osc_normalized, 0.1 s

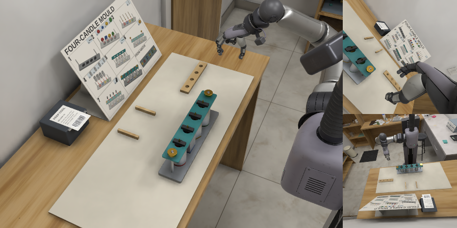R 399 -292 251, 0 0 -100, 100 4 0, 53, tips 13 7 104, 20 72 105, 5 72 105, -9 34 56. Base. Camera 123 739 1063, 30 -63 -72, -90 -43 0

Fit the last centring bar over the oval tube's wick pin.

done
